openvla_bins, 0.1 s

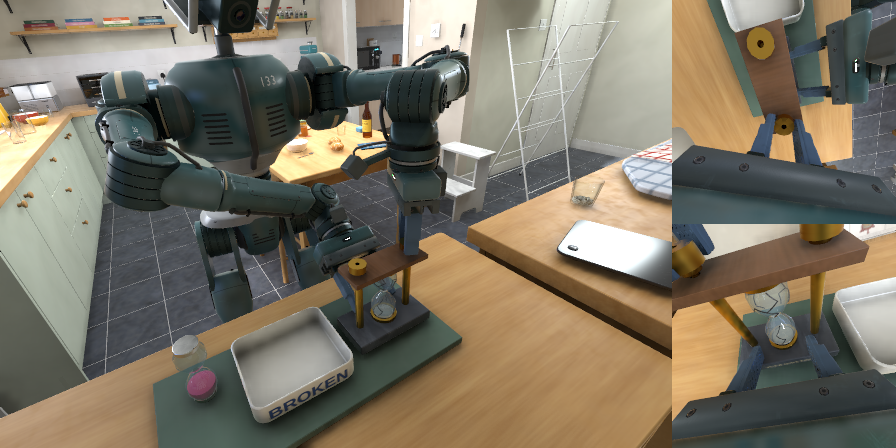R 63 125 565, 46 80 -38, -86 30 -41, 60. L 112 25 505, 7 87 49, -6 -49 87, 26. Base. Camera 437, -7 -87 -49

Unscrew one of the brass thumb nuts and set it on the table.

128 128 128 128 128 128 139 128 128 128 125 89 105 50 128 128 128
